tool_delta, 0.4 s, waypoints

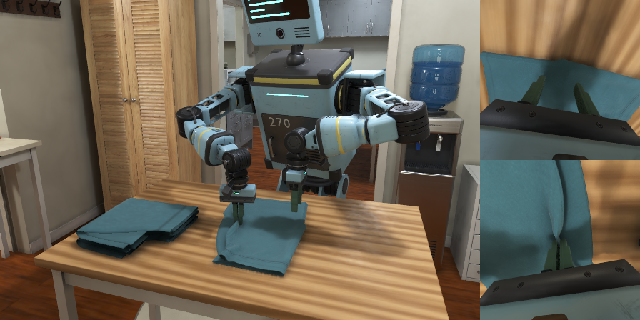R -11 533 1133, 1 100 0, -99 1 14, 3. L 174 467 1110, 1 100 0, -33 0 -94, 57. Base. Camera 551, 0 28 96, 100 1 0

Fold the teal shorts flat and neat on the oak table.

R498506492500500500497 L500500500
